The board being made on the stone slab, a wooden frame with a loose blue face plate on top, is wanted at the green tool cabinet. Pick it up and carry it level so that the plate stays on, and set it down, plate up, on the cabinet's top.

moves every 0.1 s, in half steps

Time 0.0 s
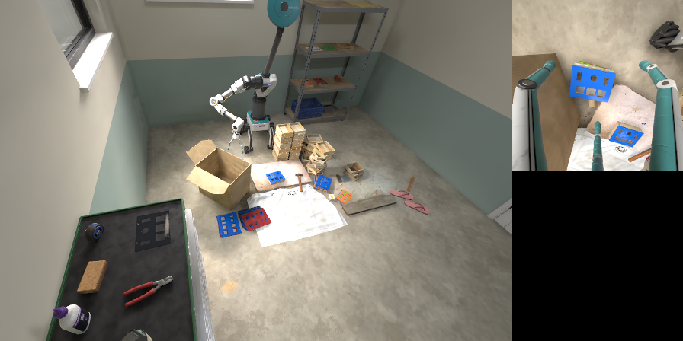C546 R473904730500600500597500525175t500404700i583548700m417548700e412802793

R502498501
B501499504
R500496500 B504498513
B508497527
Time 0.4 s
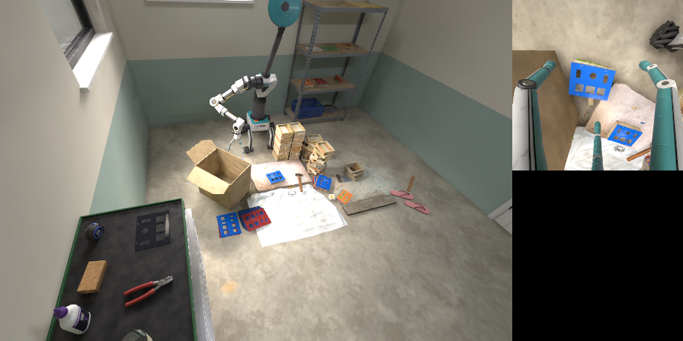C546 R476904727500600500596500528175t500404700i583548700m417548700e413802790

B512495541
B515493553
B519492562
B521491570
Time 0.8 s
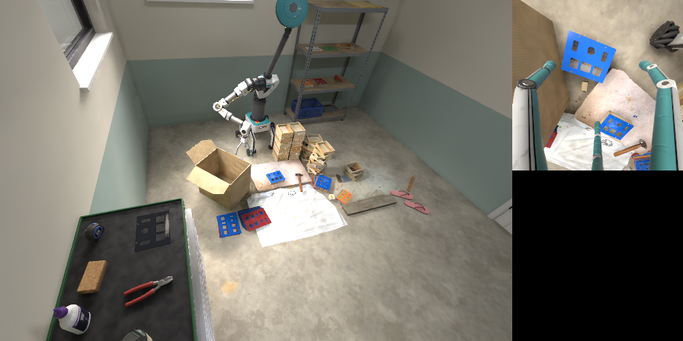C546 R497904713500600500591500542175t500404700i583548700m417548700e424802768

B523491576
B523491578
B523491578
B522491575
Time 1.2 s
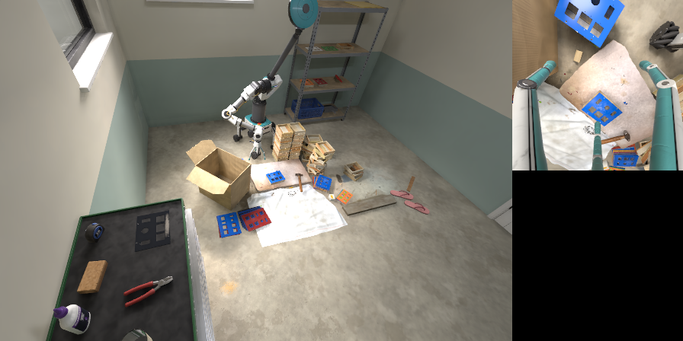C546 R527904700500600500580500559175t500404700i583548700m417548700e447802736

B521492569
B518493561
B515494551
B511495540
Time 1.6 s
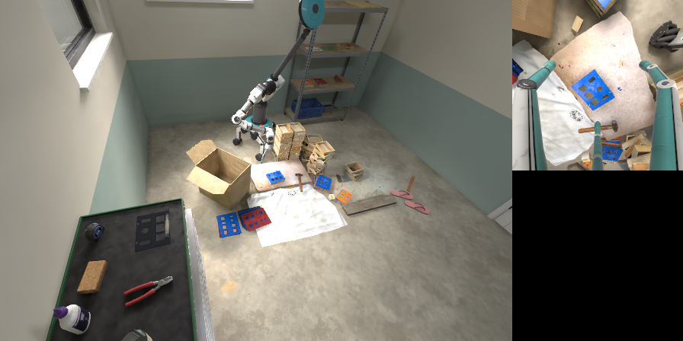C546 R558903693500600500567500574175t500404700i583548700m417548700e471802715

B508496526
R499498502 B503498512
hold
hold
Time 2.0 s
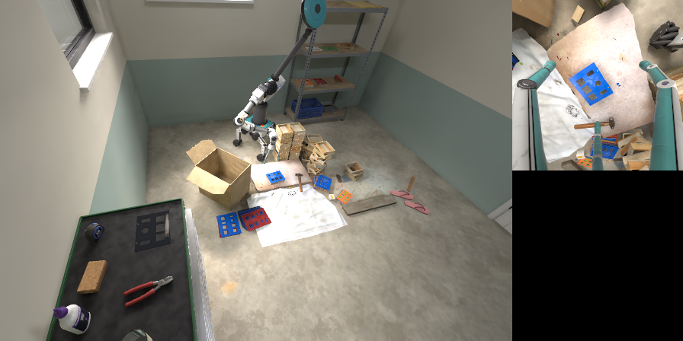C546 R564904693500600500565500576175t500404700i583548700m417548700e478802710

hold
hold
hold
Rt500484493i498499499
Rt500480491
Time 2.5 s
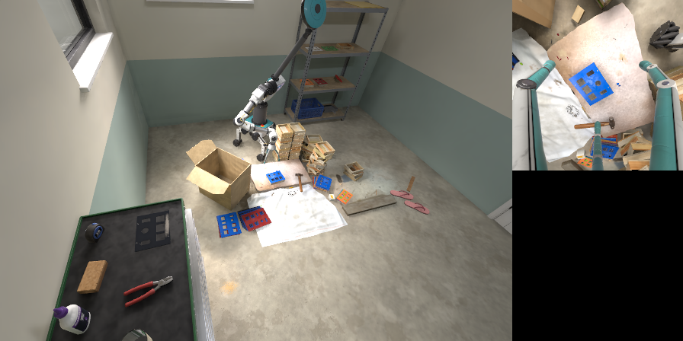C546 R564904693500600500565500576175t500399698i582548699m417548700e478802710

Rt500481491i497498500
Rt500481489i495497500
Rt500484490i494497501
Rt500487492i495497500
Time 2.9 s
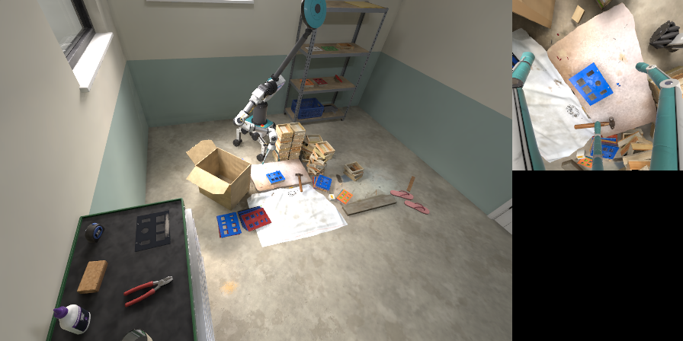C546 R564904693500600500565500576175t500371683i576544699m417548700e478802710

hold
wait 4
R500494503
hold
hold
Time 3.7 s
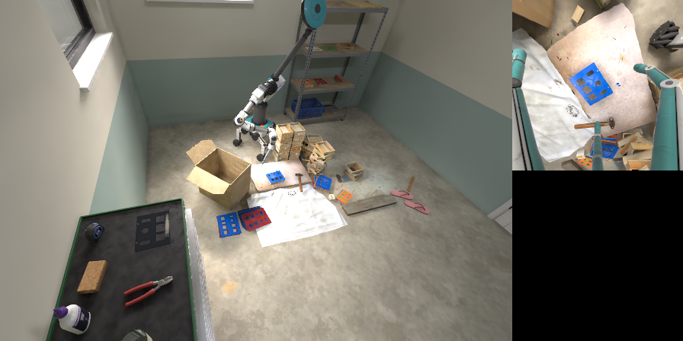C546 R564903693500600500565500576175t500365679i574542699m417548700e478802710

hold
hold
R504508495500516500500
R509518492500532500500
R512526489500544500500
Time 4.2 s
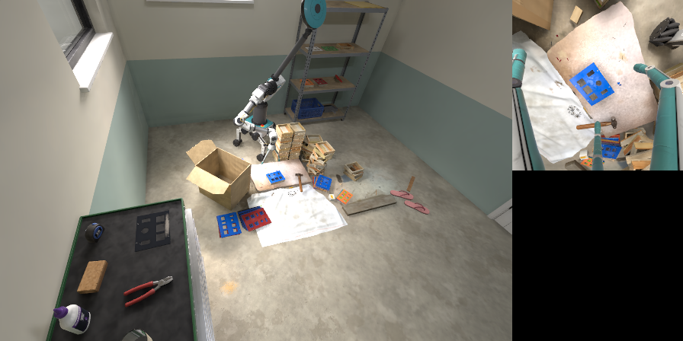C546 R564904693500600500569500572175t500365679i574542699m417548700e478803711

R514530488500550500500
R513532487500552500500
R513532487500552500500
R513532487499552502500
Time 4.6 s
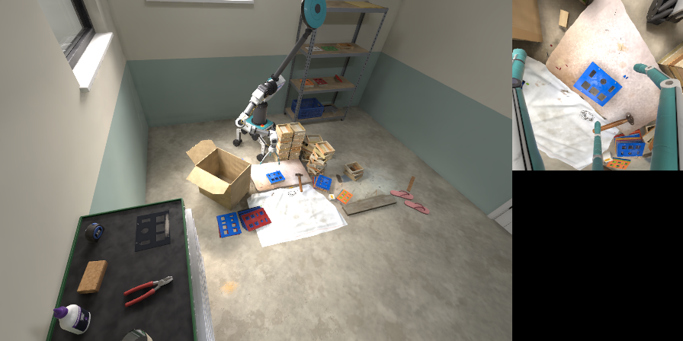C546 R566909691500600501584499554175t500365679i574542699m417548700e481811715

R514532486499552502500
R514532486497552500500
R514532486498552499500
R513532487498554499500
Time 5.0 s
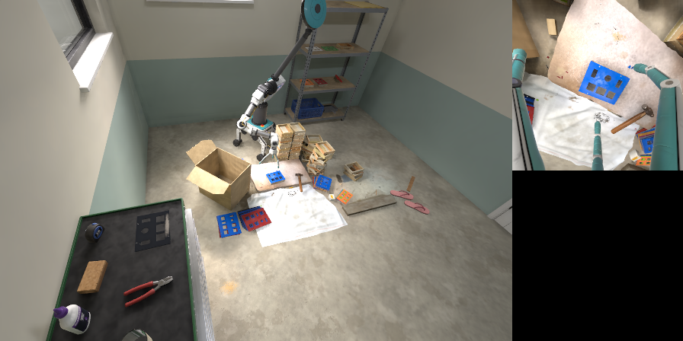C546 R568915688500600501597500526175t500365679i574542699m417548700e485818719

R512532484500554500500
R513532487500554500500
R513532487500552500500
R513532487499552502500
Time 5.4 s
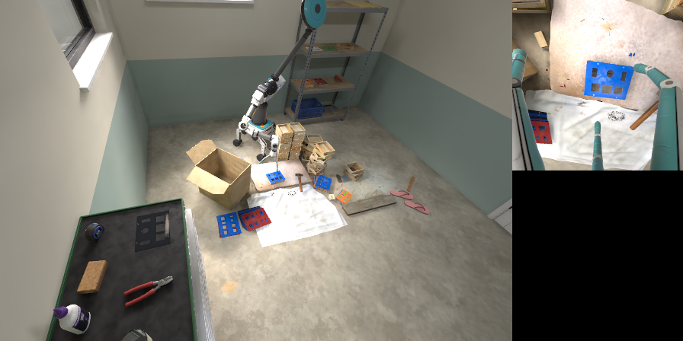C546 R570920686500600501600500497175t500365679i574542699m417548700e489824723

R514530486497552500500
R514530486499552502500
R514530486498552499500
R514532486500552500500
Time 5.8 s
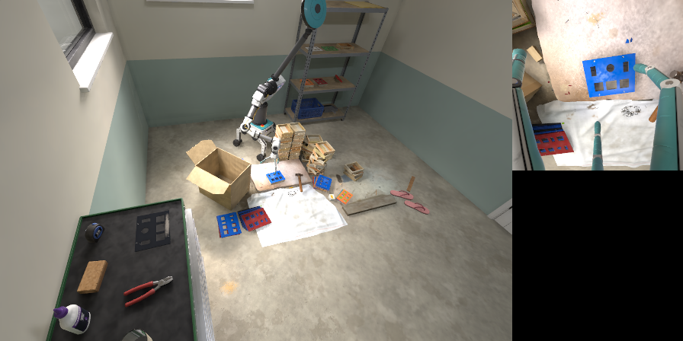C546 R572925683500600501595500470175t500365679i574542699m417548700e495830727

R513532487500554500500
R513532487499552502500
R513532487497554500500
R513532487497552500500
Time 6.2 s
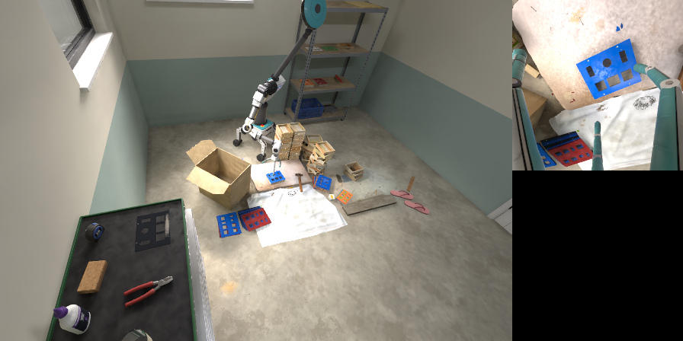C546 R574931681500600501583501445175t500365679i574542699m417548700e501834731

R514532486498552499500
R514530486500552500500
R516532487500552500500
R513532487499552502500
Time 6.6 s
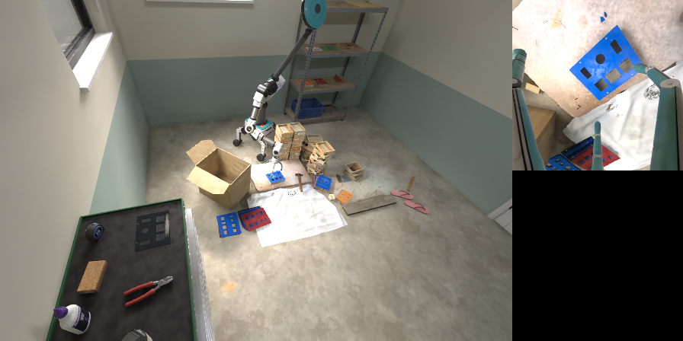C546 R576935679500600501567500426175t500365679i574542699m417548700e508838735

R513532487499552502500
R513530487499554502500
R514530486498554499500
R514530486498554499500
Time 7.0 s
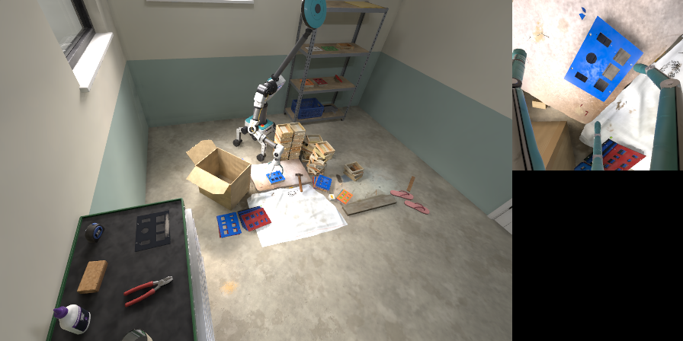C546 R578941676500600501541501409175t500365679i574542699m417548700e515841737

R514532486498552499500
R513532487499552502500
R513530487499550502500
R510520490499536502500
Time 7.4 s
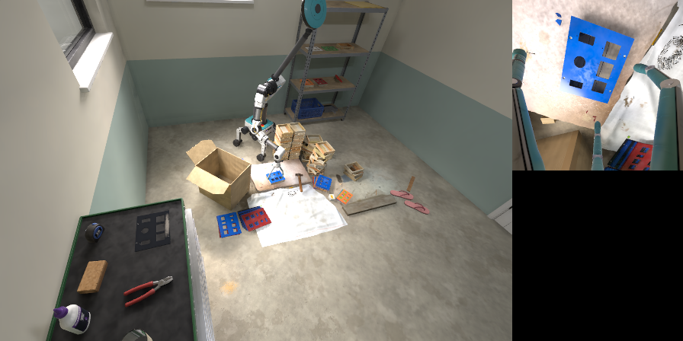C546 R580946674500600501517501402175t500365679i574542699m417548700e523843739

hold
hold
R500500500498504499500
hold
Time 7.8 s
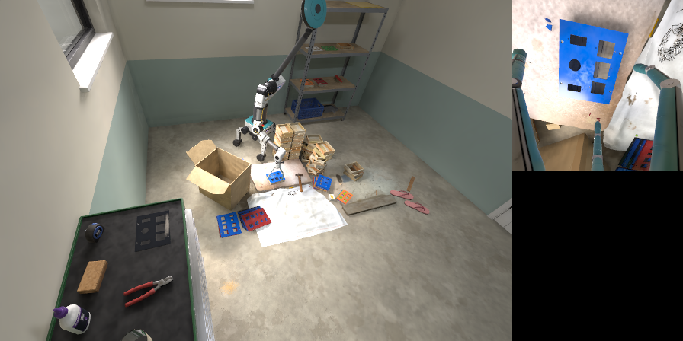C546 R581948673500600500505500400175t500365679i574542699m417548700e526844739

hold
R499496502500500500500
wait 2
R497520500
R497544500
